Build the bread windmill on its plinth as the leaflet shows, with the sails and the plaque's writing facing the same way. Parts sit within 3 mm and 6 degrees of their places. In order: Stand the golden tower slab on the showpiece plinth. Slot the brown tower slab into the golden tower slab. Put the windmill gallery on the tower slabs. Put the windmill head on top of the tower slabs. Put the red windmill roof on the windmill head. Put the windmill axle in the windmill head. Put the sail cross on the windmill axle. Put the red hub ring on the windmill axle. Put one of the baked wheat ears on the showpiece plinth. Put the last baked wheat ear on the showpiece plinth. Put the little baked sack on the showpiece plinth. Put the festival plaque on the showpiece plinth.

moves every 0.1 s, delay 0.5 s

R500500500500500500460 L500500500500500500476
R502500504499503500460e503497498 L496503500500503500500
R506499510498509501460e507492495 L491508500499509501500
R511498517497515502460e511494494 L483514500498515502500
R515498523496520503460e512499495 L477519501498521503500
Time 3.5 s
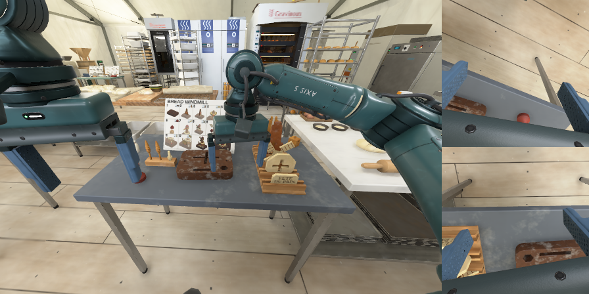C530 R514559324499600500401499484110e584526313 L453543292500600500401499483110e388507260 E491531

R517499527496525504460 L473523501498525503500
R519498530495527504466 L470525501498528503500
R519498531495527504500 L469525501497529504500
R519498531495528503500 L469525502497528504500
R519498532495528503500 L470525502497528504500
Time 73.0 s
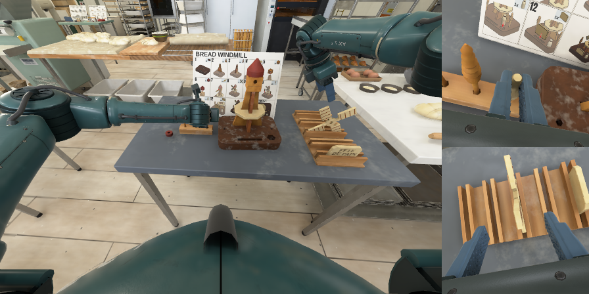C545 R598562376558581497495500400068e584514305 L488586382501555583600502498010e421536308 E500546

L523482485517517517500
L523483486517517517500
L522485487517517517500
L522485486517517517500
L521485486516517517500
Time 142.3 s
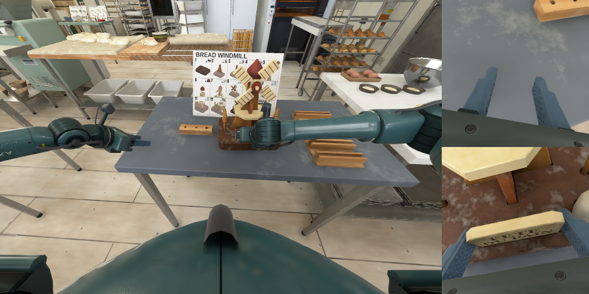C545 R533598362500570571600500500099e602540301 L430598351535570562587500450044e372535258 E500546

R501485486e505490497
R505479479e510488493 Le500498500
R512476476e518487487
R527479477e530489476
R542483481e540492464
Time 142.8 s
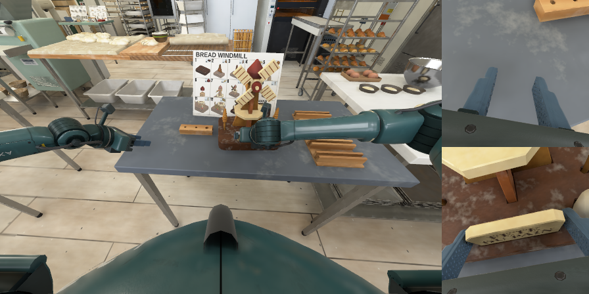C545 R533598360500571571600500500108e602539300 L430598351535570561587500450044e372535258 E500546

R547487483e540494458
R544489485
R533491488
R522494492
R513497496
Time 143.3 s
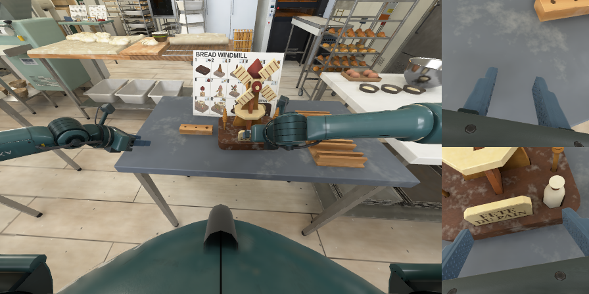C545 R545586348500570571600500500108e615533290 L430598351536570561587500450044e372535258 E500546

R504499499
hold
hold
hold
hold
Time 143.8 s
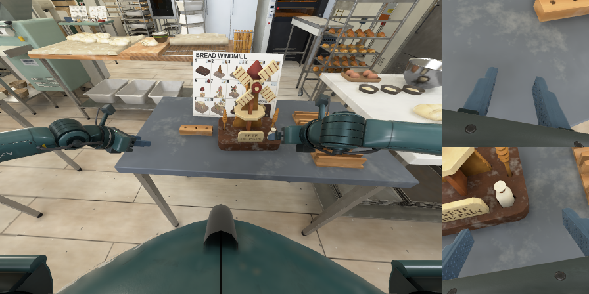C545 R561583343500570571600500500108e628534273 L430599351535570561587500450044e372535258 E500546

hold
hold
hold
hold
hold
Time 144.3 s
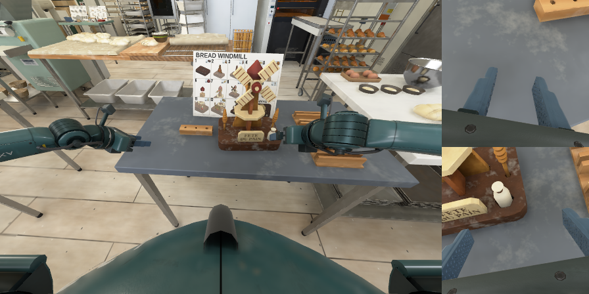C545 R561583343500571571600500500108e628534273 L430599351535570561587500450044e372535258 E500546

hold
hold
hold
hold
hold
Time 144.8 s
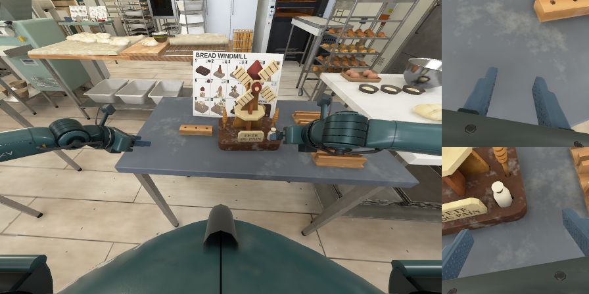C545 R561583343500571571600500500108e628534273 L430599351535570561587500450044e372535258 E500546

done
